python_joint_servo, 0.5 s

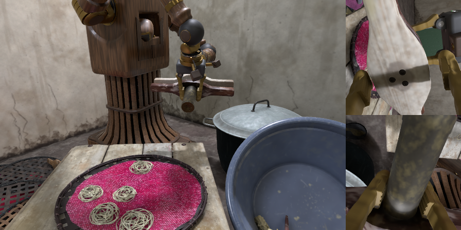R joints 123 16 10 93 -7 -40 66, 461 -232 213, -15 23 -96, -92 -39 5, 35. L joints 47 18 103 102 26 22 -63, 432 -159 244, 36 -89 -27, 16 -22 96, 88. Torso joints 74. Camera 850 -939 435, -51 79 -34, 84 54 -4
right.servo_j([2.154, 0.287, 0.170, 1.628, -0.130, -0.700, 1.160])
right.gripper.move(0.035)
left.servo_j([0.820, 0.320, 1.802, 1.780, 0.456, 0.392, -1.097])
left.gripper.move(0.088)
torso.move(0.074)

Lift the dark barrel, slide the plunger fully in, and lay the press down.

right.servo_j([2.143, 0.294, 0.080, 1.728, -0.071, -0.526, 1.286])
right.gripper.move(0.001)
left.servo_j([0.795, 0.485, 1.825, 1.969, 0.471, 0.415, -1.090])
torso.move(0.075)
